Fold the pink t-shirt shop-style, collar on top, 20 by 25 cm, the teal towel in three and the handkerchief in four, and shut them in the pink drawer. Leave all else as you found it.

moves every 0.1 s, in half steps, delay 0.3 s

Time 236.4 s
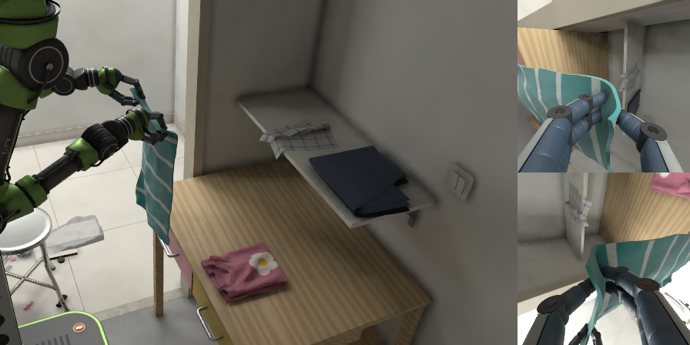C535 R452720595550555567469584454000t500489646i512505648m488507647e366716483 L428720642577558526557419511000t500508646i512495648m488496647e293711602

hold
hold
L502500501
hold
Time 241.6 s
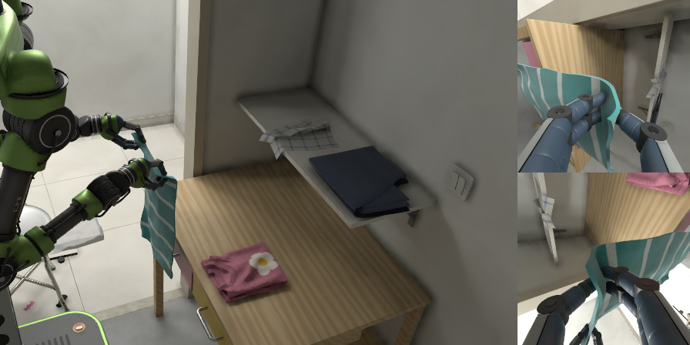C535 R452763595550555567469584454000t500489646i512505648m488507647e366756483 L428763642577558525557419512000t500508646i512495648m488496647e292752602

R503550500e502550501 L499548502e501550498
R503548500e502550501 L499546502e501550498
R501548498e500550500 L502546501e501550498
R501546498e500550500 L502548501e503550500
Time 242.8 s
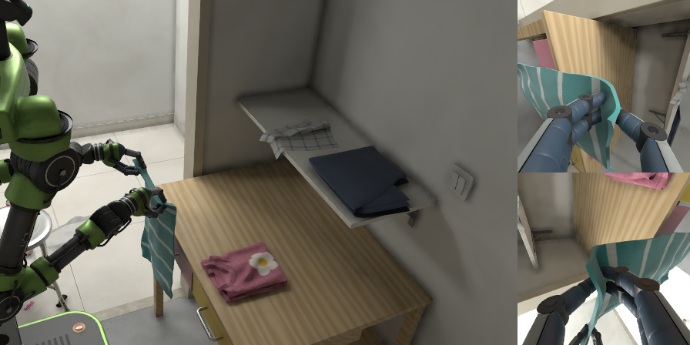C535 R452790595550555567469584454000t500489646i512505648m488507647e366784483 L428790642577558525557419512000t500508646i512495648m488496647e292779602

hold
hold
hold
B502500500
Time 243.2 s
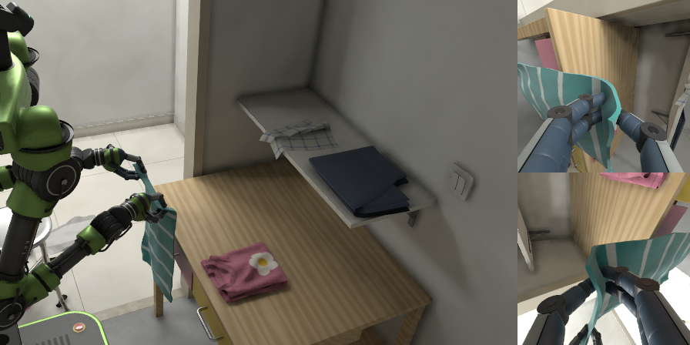C535 R453794595550555567469584454000t500489646i512505648m488507647e366790483 L428794642577558525557419512000t500508646i512495648m488496647e293785602

B511500500
B525500500
L506504505 B538500500
B548500500
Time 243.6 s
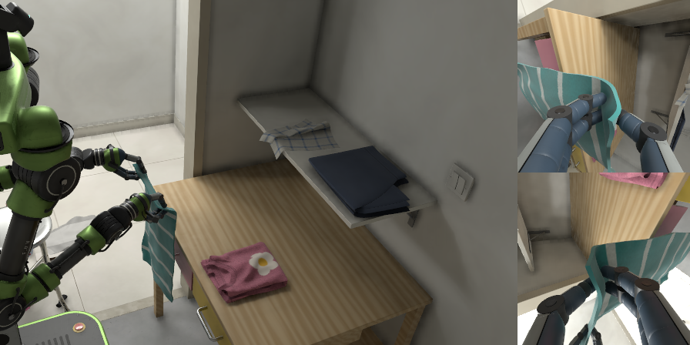C535 R453794595550555567470584454000t500489646i512505648m488507647e366789484 L428794642578558525557419512000t500508646i512495648m488496647e293785602

B556500500
B560500500
B561500500
B559500500
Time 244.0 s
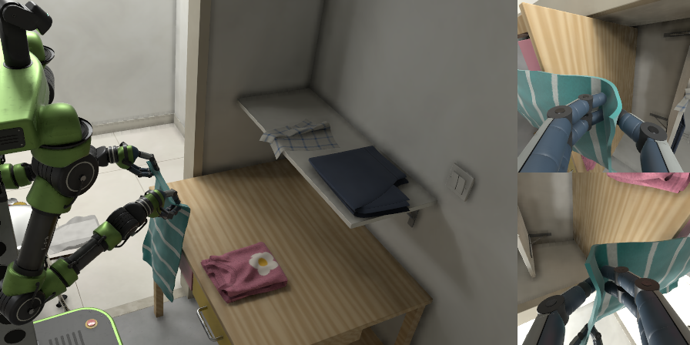C535 R466794602550555567470584454000t500489646i512505648m488507647e380790491 L441794649578558526557419511000t500508646i512495648m488496647e307785609

B553500500
B545500500
B535500500
B522500500
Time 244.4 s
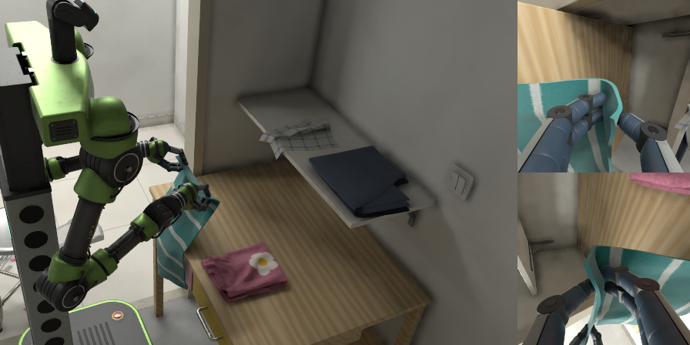C535 R490794615550555567469583454000t500489646i512505648m488507647e403789503 L465794662577558525557419512000t500508646i512495648m488496647e330785621

B509500500
hold
hold
hold
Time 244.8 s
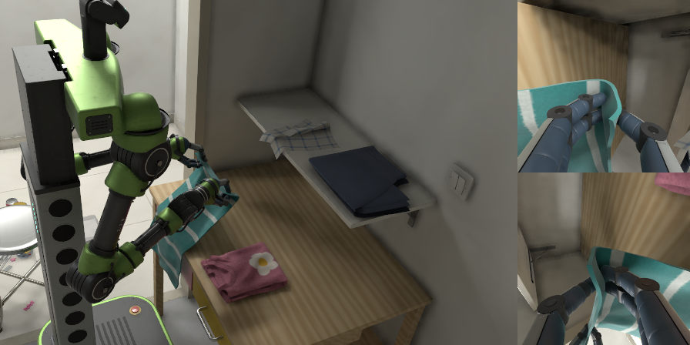C535 R505794623550555567469583454000t500489646i512505648m488507647e417789510 L480794670577558525557419512000t500508646i512495648m488496647e344785629

hold
hold
hold
hold
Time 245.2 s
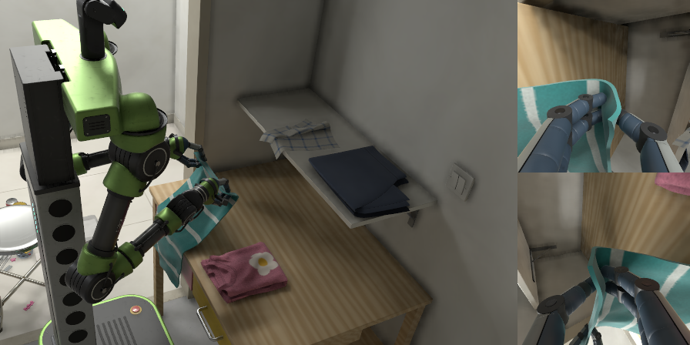C535 R503794622550555567470584454000t500489646i512505648m488507647e417789510 L479794669578558526557419511000t500508646i512495648m488496647e344785629

hold
R500500500 L500500500500500500500
R500500500 L500500500
hold
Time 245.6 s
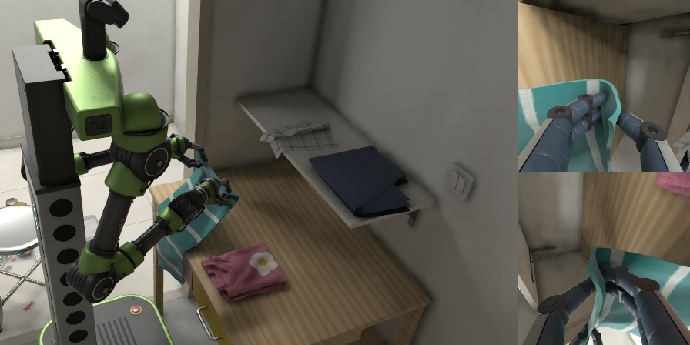C535 R504794622550555567469583454000t500489646i512505648m488507647e417789510 L480794669577558525557419512000t500508646i512495648m488496647e344785629

R506502502 L505502504
R517510508500502500500 L516510509
R527518513499504502500 L526518515500498500500
R535524517499504502500 L534524518497498500500
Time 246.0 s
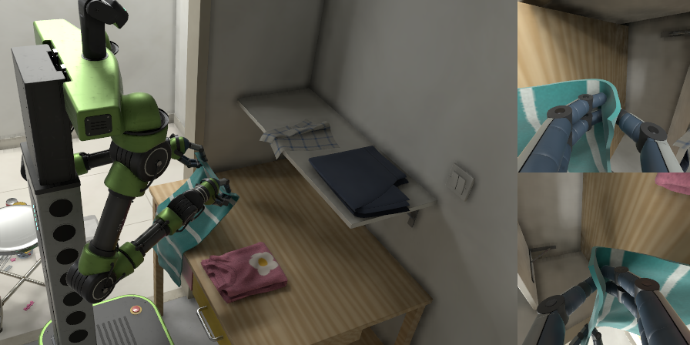C535 R504794622550555567469583454000t500489646i512505648m488507647e418789510 L479794669577558525557419512000t500508646i512495648m488496647e344785629

R538526519499506502500 L538526519
R540530520 L541528522497498500500
R541528522500506500500 L543530523
R546530522500506500500 L545530524499496502500
